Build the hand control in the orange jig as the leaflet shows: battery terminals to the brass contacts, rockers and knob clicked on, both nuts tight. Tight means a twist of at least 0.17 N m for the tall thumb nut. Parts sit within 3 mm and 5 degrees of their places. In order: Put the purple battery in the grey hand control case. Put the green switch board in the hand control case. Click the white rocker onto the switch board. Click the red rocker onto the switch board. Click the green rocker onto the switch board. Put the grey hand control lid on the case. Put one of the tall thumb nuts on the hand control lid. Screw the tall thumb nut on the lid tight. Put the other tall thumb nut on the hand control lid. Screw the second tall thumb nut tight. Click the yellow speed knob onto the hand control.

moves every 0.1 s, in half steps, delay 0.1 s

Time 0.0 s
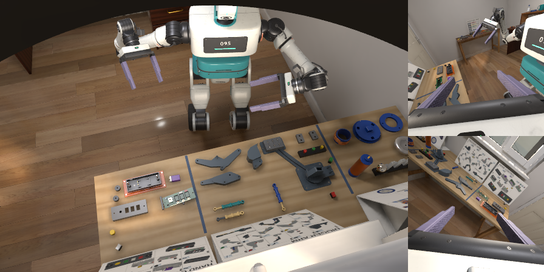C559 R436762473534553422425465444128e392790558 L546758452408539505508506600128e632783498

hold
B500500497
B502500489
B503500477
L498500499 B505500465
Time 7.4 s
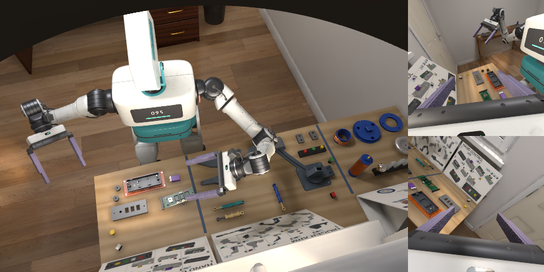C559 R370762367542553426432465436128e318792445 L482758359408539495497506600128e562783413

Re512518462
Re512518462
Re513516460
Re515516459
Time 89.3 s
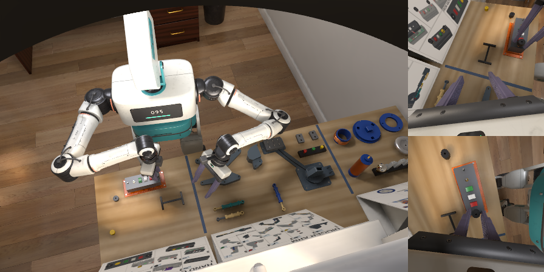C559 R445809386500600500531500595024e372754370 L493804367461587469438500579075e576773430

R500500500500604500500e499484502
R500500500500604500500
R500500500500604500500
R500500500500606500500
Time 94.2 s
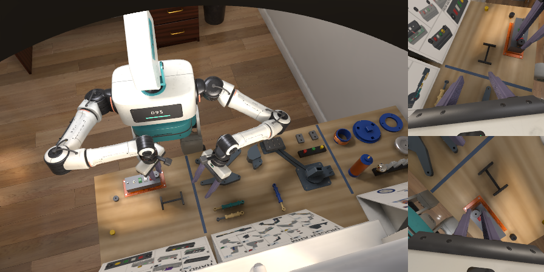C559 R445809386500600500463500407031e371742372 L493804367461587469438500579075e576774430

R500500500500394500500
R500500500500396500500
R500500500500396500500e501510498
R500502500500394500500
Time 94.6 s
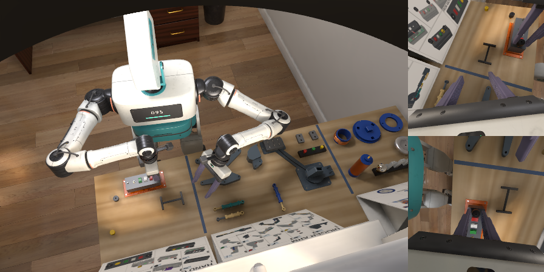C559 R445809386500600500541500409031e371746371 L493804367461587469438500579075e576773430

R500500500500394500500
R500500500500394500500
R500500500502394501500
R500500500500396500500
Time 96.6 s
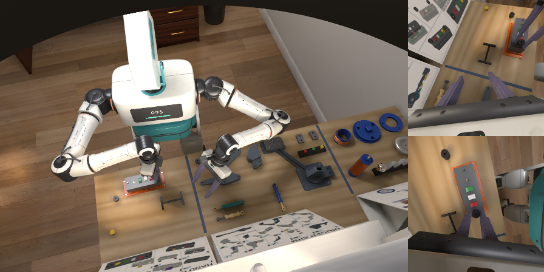C559 R445809386500600500531500595024e372754370 L493804367461587469438500579075e576773430

R500500500500604500500
R500500500500606500500e499484502
R500500500500606500500
R500500500500604500500
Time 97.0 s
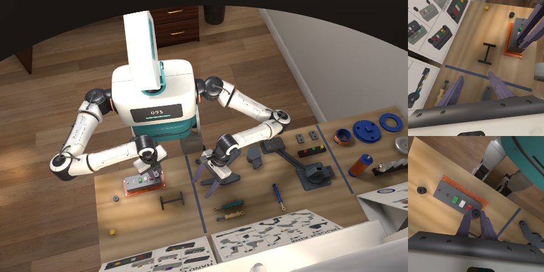C559 R445809386500600500590500545024e372751371 L493804367461587469438500579075e576774430

R500500500500604500500
R500500500500606500500
R500500500500606500500
R500500500500606500500e501482503
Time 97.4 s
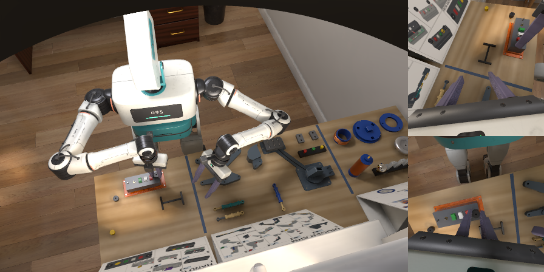C559 R445809386500600500595500467024e372749371 L493804367461587469438500579075e576774430

R500500500500606500500
R498500499500606500500
R498500499500606500500
R498500499500606500500
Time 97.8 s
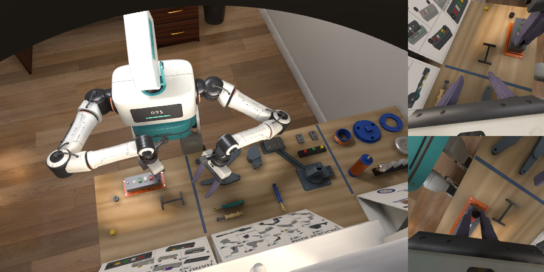C559 R445809386500600500542500409024e371746371 L493804367461587469438500579075e576774430

R500500500500604500500
R500500500500604500500e499478504
R500500500500606500500
R498500499500606500500
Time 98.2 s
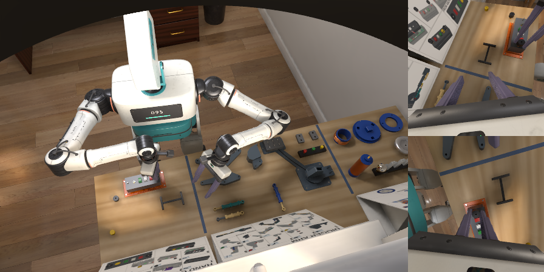C559 R445809386500600500465500406024e371742372 L493804367461587469438500579075e576774430

R500500500500606500500
R500500500500606500500
R500500500500606500500
R500500500500606500500
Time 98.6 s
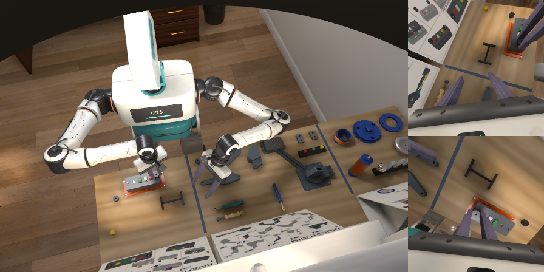C559 R445809386500600500408500460024e371739373 L493804367461587469438500579075e576774430

R500500500500604500500e498478506
R500500500500604500500
R500500500500606500500
R500500500500606500500
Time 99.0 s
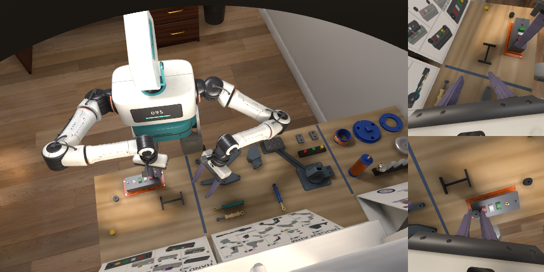C559 R445810386500600500407500538024e371735374 L493804367461587469438500579075e576774430

R500500500500606500500
R500500500500598500500
R500500500500562500500
hold
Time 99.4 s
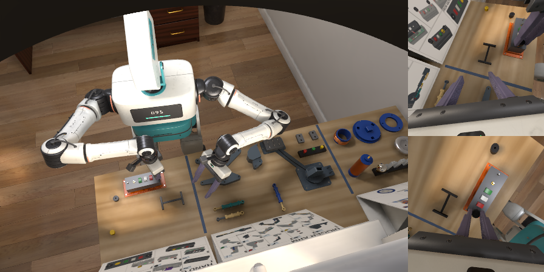C559 R445810386500600500450500586024e371732375 L493804367461587469438500579075e576774430

hold
hold
R500500500500500500510
R500500500500500500507
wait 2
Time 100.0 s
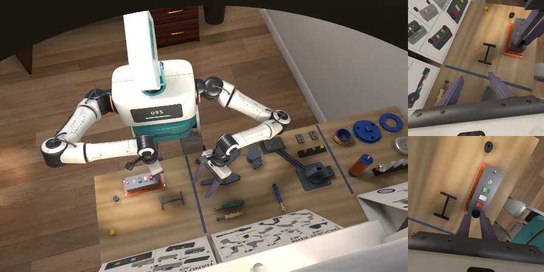C559 R445810386500600500451500587031e371732375 L493804367461587469438500579075e576774430

hold
hold
R500500500500492500500
R500500500500478500500
R500500500500452500500
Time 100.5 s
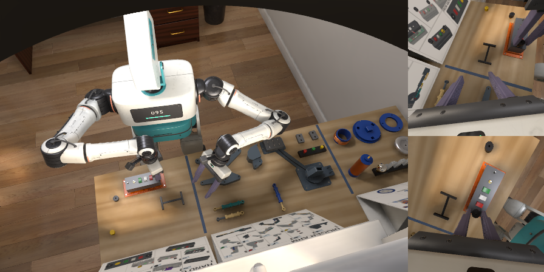C559 R445810386500600500447500585031e371732375 L493804367461587469438500579075e576774430

R500500500500422500500e499508497
R500500500500402500500
R500500500500396500500
R500502500500394500500
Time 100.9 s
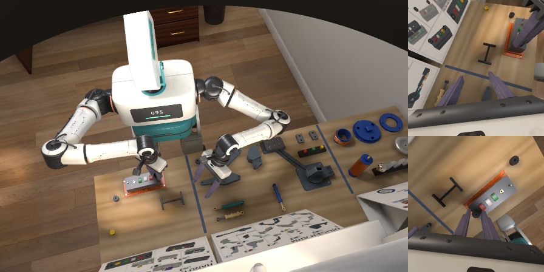C559 R445809386500600500408500539031e371736374 L493804367461587469438500579075e576774430

R500500500500394500500
R500500500500394500500
R500500500500394500500
R500500500500394500500e499512497
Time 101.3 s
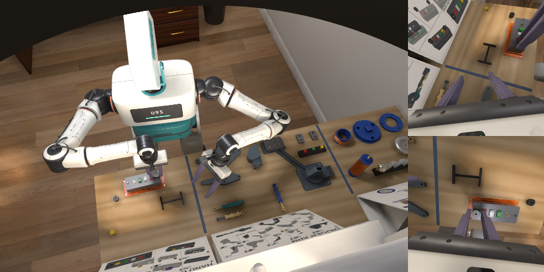C559 R445810386500600500408500461031e371740372 L493804367461587469438500579075e576774430

R500500500500396500500
R500500500500396500500
R500500500500394500500
R500500500500394500500
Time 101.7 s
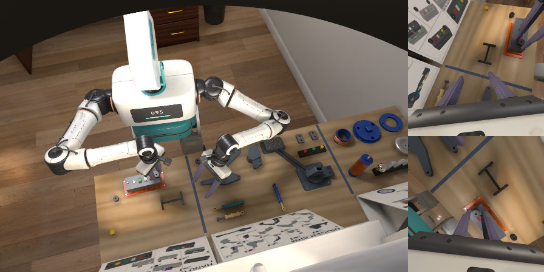C559 R445810386500600500463500407031e371743372 L493804367461587469438500579075e576774430

R500502500500394500500
R500500500500394500500e501510498
R500500500500394500500
R500500500500396500500
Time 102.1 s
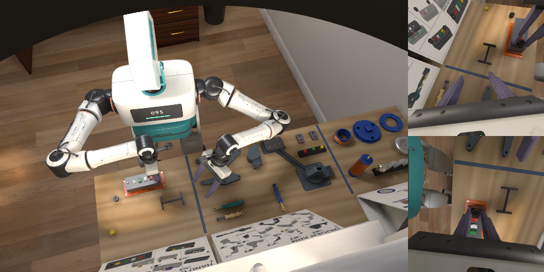C559 R445810386500600500541500409031e371746371 L493804367461587469438500579075e576774430

R500500500500396500500
R500500500499394502500
R500500500499394502500
R502500501500394500500e503508499
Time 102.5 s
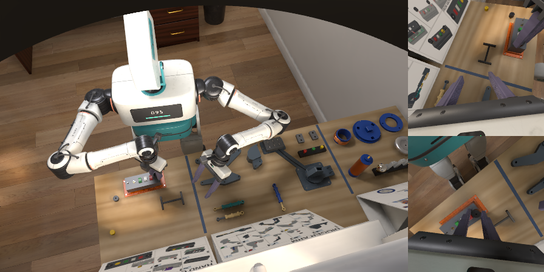C559 R445810386500600500594500466031e372750371 L493804367461587469438500579075e576774430

R500500500500394500500
R500500500500396500500
R500500500500396500500
R500500500500394500500
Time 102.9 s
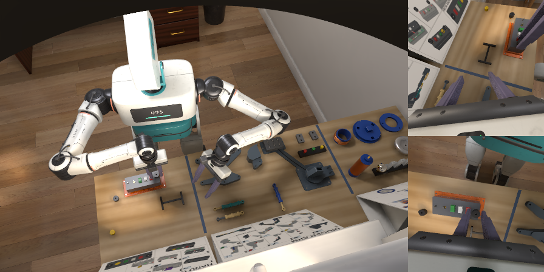C559 R445810386500600500590500543031e372752371 L493804367461587469438500579075e576774430

R500500500499394502500
R500500500499394502500
R500500500500394500500e500504500
R498500499500418500500
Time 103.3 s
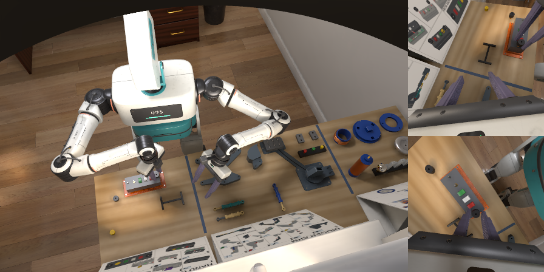C559 R445810386500600500531500595031e372754370 L493804367461587469438500579075e576774430

R498500499500462500500
hold
R500500500500500500500
hold
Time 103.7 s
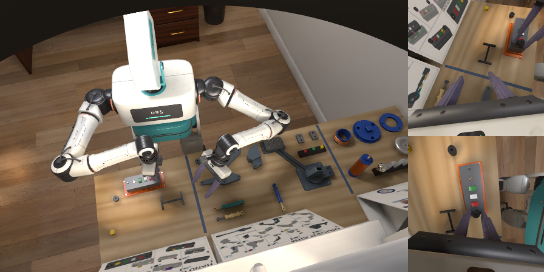C559 R445810386500600500505500600031e372754370 L493804367461587469438500579075e576774430

R500500500500508500485
R500500500500522500500
R500500500500548500500
R500500500500578500500
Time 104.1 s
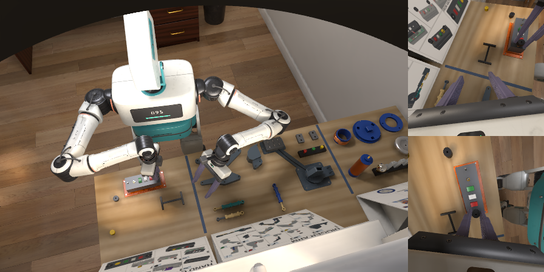C559 R445810386500600500523500597024e372754370 L493804367461587469438500579075e576774430

R500500500500598500500
R500500500500604500500
R500500500500606500500
R500500500500606500500e499482502
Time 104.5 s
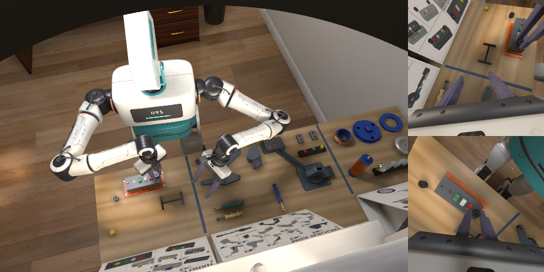C559 R445810386500600500584500554024e372752370 L493804367461587469438500579075e576774430

R500500500500606500500
R500500500500606500500
R500500500500606500500
R500500500500606500500
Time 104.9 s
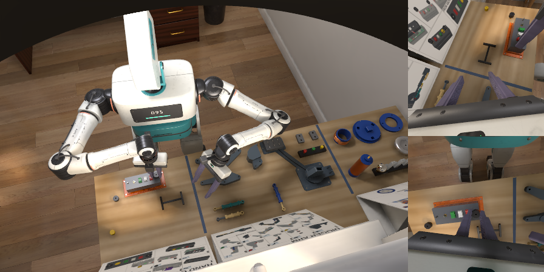C559 R445810386500600500597500477024e372749371 L493804367461587469438500579075e576774430

R500500500500606500500
R500500500500604500500
R500500500500604500500e495482502
R500500500500606500500
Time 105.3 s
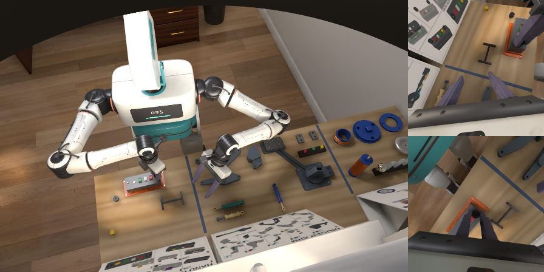C559 R445810386500600500552500415024e371746371 L493804367461587469438500579075e576774430

R500500500500606500500
R498500499500606500500
R500500500500606500500
R500500500500606500500
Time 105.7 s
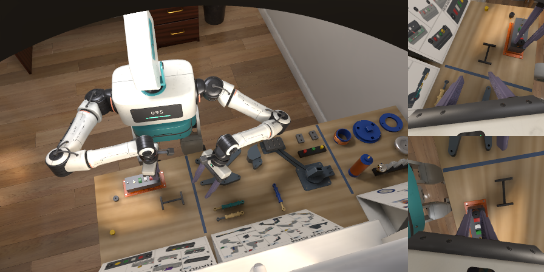C559 R445810386500600500475500403024e371744372 L493804367461587469438500579075e576774430

R500500500500606500500e499480504
R500500500500606500500
R500500500500604500500
R500500500500604500500
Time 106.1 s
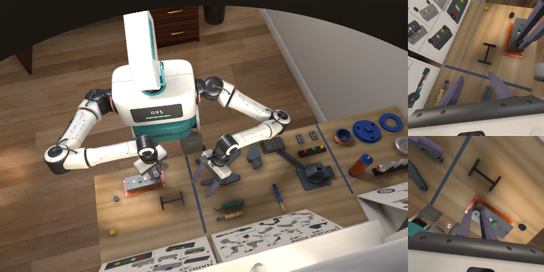C559 R445810386500600500413500450024e371740372 L493804367461587469438500579075e576774430

R500500500500606500500
R500500500500606500500
R500500500500606500500e498478506
R500500500500606500500
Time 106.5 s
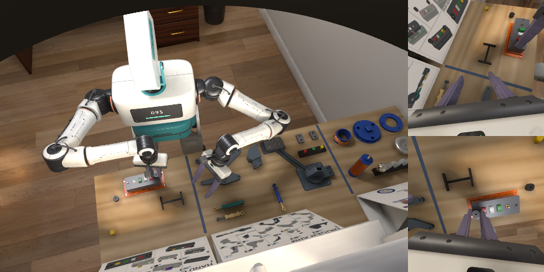C559 R445810386500600500404500527024e371736373 L493804367461587469438500579075e576774430

R499500502500606500500
R500500500500606500500
R500500500500584500500
R498500499500542500500
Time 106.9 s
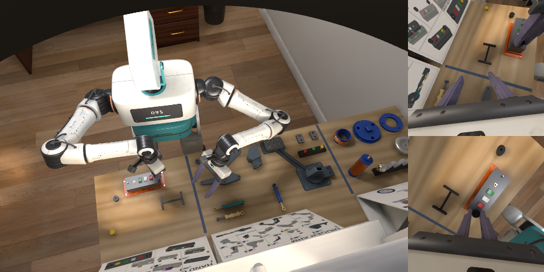C559 R445810386500600500446500584025e371733374 L493804367461587469438500579075e576774430

hold
hold
R499500502500500500510
R499500502500500500507
hold
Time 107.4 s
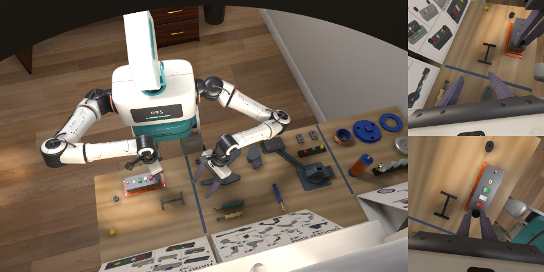C559 R445810386501600500450501587024e371732375 L493804367461587469438500579075e576774430

hold
hold
hold
R501500498502498501500
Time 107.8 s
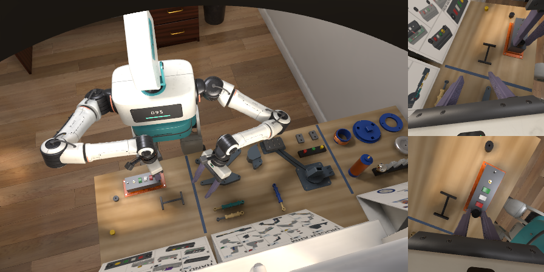C559 R445810386500600500450500587031e371732375 L493804367461587469438500579075e576774430

R501500498500486500500
R500500500500470500500
R500500500500448500500
R500500500500430500500
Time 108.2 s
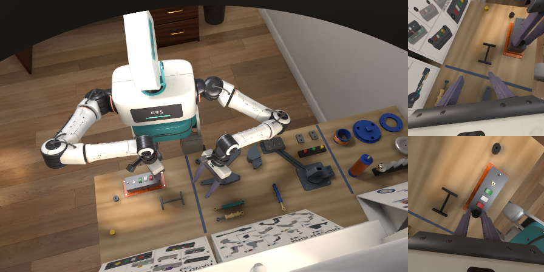C559 R445810386500600500432500573031e371734374 L493804367461587469438500579075e576774430

R500500500500424500500
R500500500500428500500e501506498
R501500498500454500500
hold
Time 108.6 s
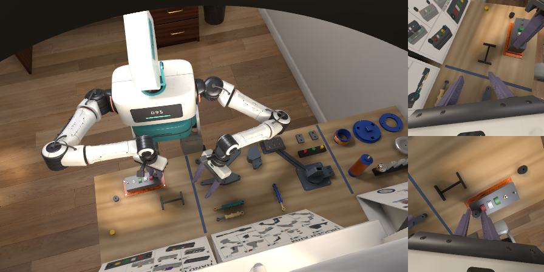C559 R445810386500600501406500533031e371736374 L493804367461587469438500579075e576774430

hold
hold
R500500500498516499478
R500500500498532499500
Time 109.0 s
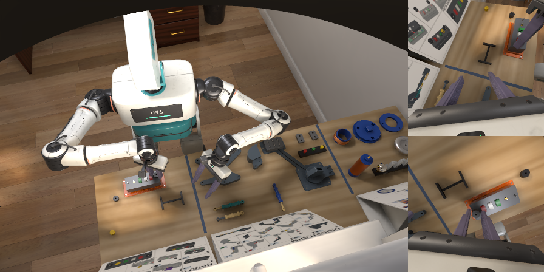C559 R445810386500600500407500536031e371736374 L493804367461587469438500579075e576774430

R500500500500552500500
R500500500502570501500
R500500500500580500500
R500500500500576500500
